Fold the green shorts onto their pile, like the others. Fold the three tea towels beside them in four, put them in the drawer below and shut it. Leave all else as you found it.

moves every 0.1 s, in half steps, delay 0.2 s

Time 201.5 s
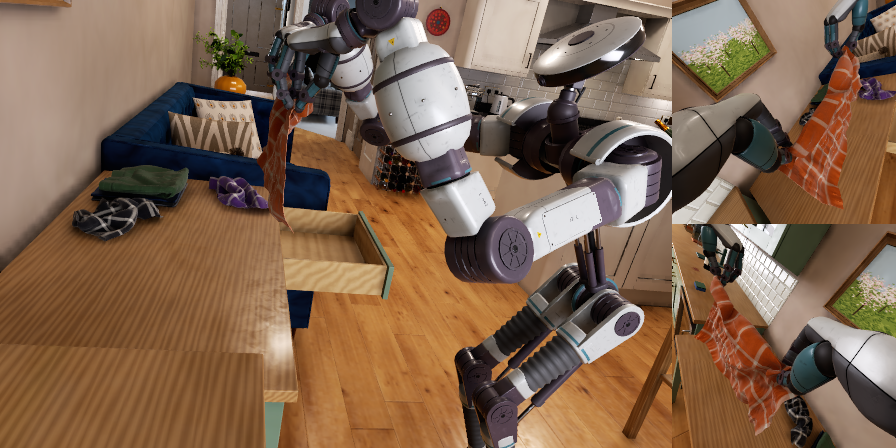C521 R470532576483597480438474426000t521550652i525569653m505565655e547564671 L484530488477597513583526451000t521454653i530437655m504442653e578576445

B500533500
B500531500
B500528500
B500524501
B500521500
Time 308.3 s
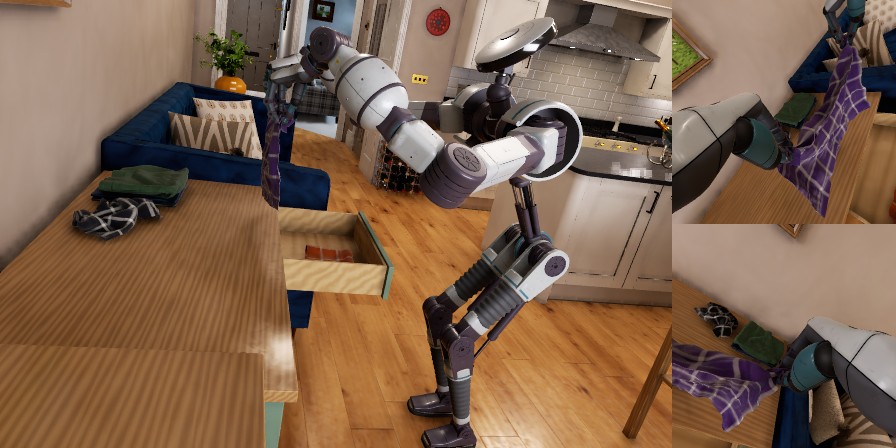C521 R454559693486599499401486493000t519549654i530560654m510562655e541570776 L469557600488599507585514450000t522454654i530435656m505442652e574562520

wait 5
L502500496501502503500
R500498500 L502498492501504503500
R500494500501500503500 L503496486501506503500
R500492500 L505492482501508503500
R501494503500500504500 L505492480504508502500
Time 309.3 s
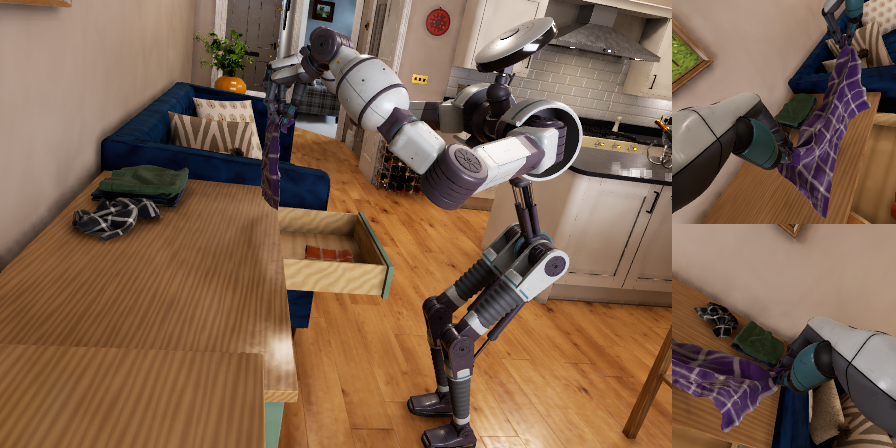C521 R454558693485599499401485493000t519549654i530560654m510562655e541569776 L469557599487599508584515448000t522454654i530435656m505442652e575563519

R501494503 L503492481504508502500
R499494502 L503496486501508503500
L503496490
R500498500 L501498494500502500500
R500500500499500502500
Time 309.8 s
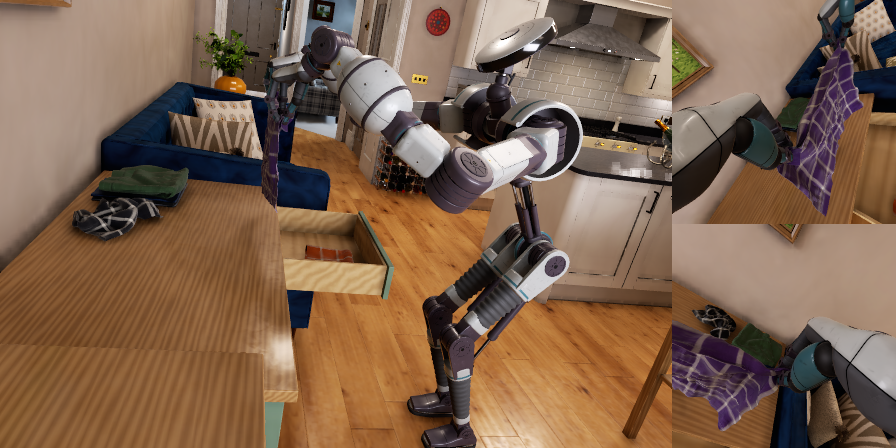C521 R453557693483599499402483493000t519549654i530560654m510562655e541569777 L470555595485598510580518443000t522454654i530435656m505442652e577564517

L500500500
hold
hold
hold
hold
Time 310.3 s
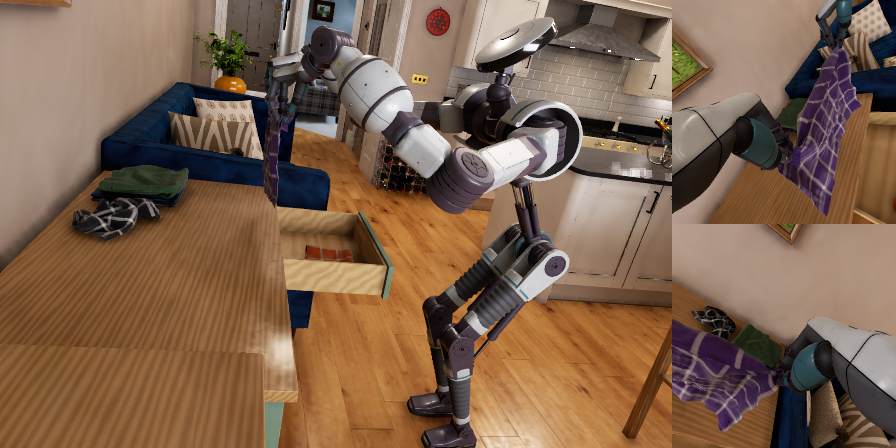C521 R453557693483598499402482493000t519549654i530560654m510562655e542569777 L470555594485598510580518443000t522454654i530435656m505442652e577564517

B500501500
B500504500
B501508500
B501512500
B502515500
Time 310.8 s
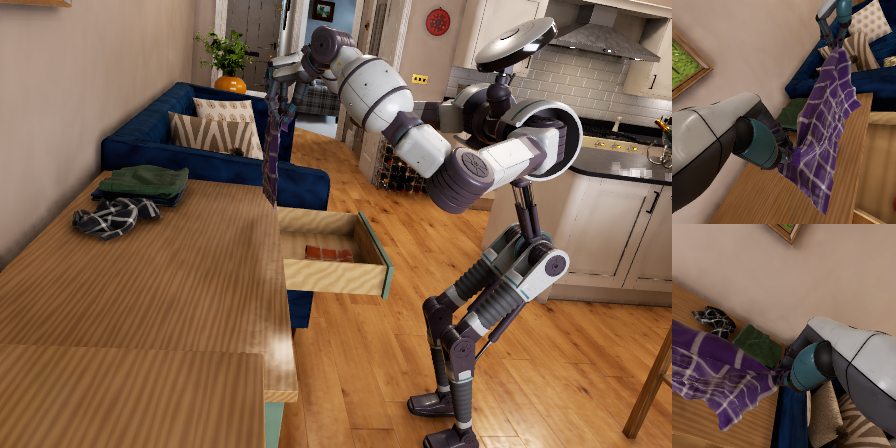C521 R454557692483598498402482493000t519549654i530560654m510562655e542569775 L470555593485598510580518443000t522454654i530435656m505442652e577564515

B502518500
B502521500
B502524500
B503527500
B503530500
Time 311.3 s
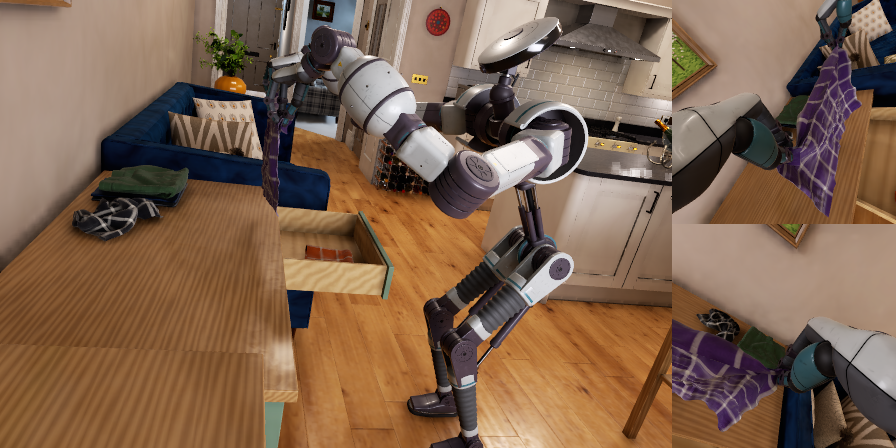C521 R454557683483598498402483493000t519549654i530560654m510562655e542569766 L470555584485598510580518443000t522454654i530435656m505442652e578564505

B504532500
R501500498 B504534500
B504536500
B504537500
B504538500
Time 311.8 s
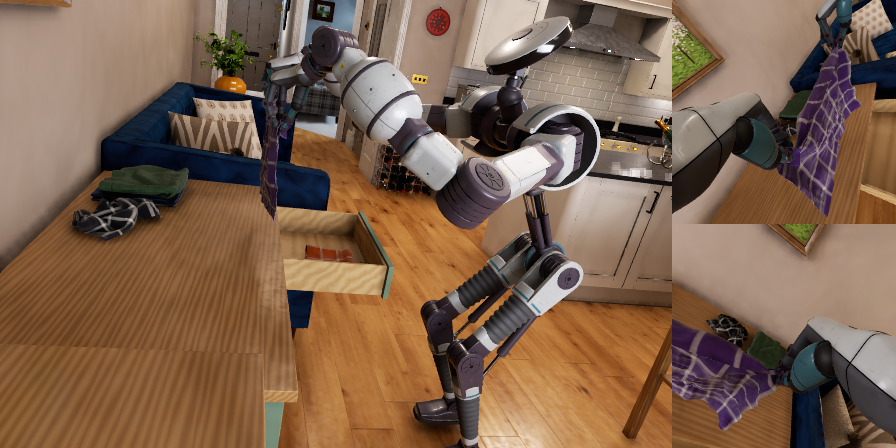C521 R455557666483598499402483493000t519549654i530560654m510562655e543569748 L471555568485598510580518443000t522454654i530435656m505442652e579564488

B504540500
B504541500
B504541500
B504540500
B504540500
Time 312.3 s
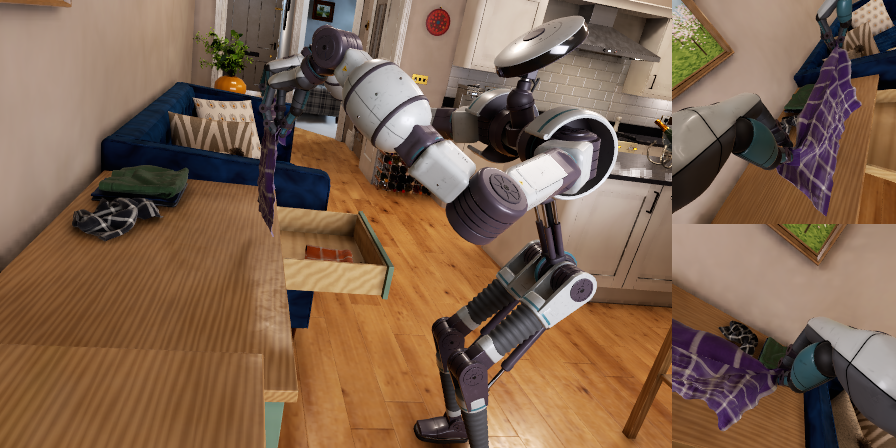C521 R456557645483598499402482493000t519549654i530560654m510562655e545569727 L472555547485598510580518443000t522454654i530435656m505442652e580564467

B504539500
B504538500
B504537500
B504536500
B504534500
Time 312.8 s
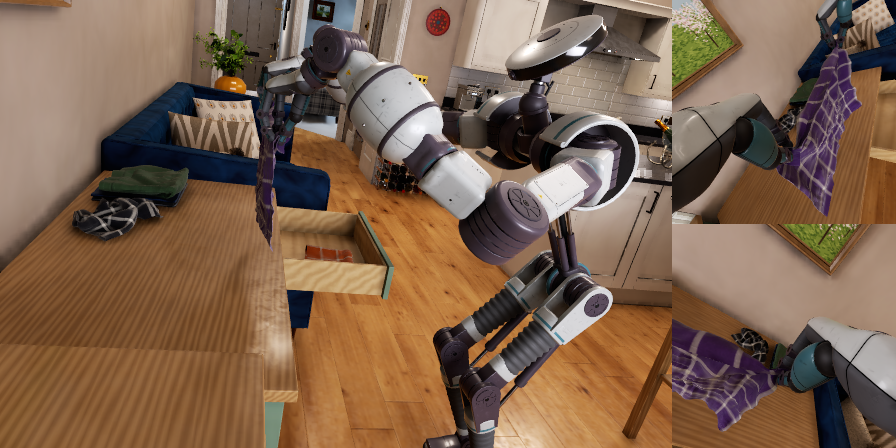C521 R458557625483598499402482493000t519549654i530560654m510562655e546569707 L474555526485598510580518443000t522454654i530435656m505442652e581564446

B503532500
B503530500
B503527500
B503524500
B502521500
